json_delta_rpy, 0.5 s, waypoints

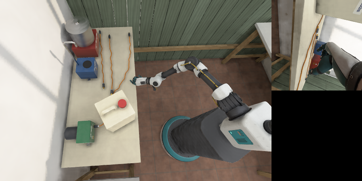R 297 -749 896, 3 -87 -49, 100 4 0, 54, tips 15 0 125, 15 94 126, 7 44 74, -10 40 66, -21 39 59. Base. Camera 588 -285 2021, -19 -30 -93, -86 51 2

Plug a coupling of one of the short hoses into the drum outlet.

{"arm": {"position": {"x": -0.7, "y": 2.7, "z": 2.0}, "rotation": {"roll": 0.6, "pitch": 0.1, "yaw": -0.4}, "grip": 0.56, "thumb": {"thumb_x": 0.1, "thumb_y": 0.0, "thumb_z": 0.0}, "index": {"index_x": -0.3, "index_y": -0.1, "index_z": 0.0}, "middle": {"middle_x": 0.0, "middle_y": 0.0, "middle_z": 0.1}, "ring": {"ring_x": -0.1, "ring_y": -0.1, "ring_z": -0.7}, "little": {"little_x": -0.1, "little_y": -0.1, "little_z": -0.7}}, "base": {"forward": -3.2, "left": -12.6, "turn_left": 0.4}}
